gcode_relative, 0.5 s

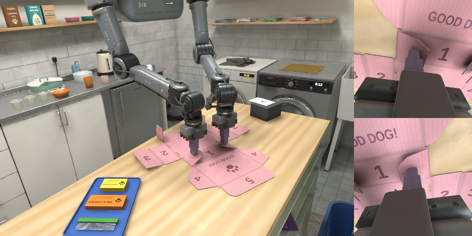R 453 -73 36, -1 -1 -100, 0 -100 1, 0. L 454 80 37, 0 0 -100, 0 -100 0, 0. Base. Camera 1169 -541 559, -80 45 -40, 51 86 -6

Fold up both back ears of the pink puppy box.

T1 G91 G1 X0.4 Y5.8 Z-14.8
T2 G91 G1 X0.1 Y-5.2 Z-14.8
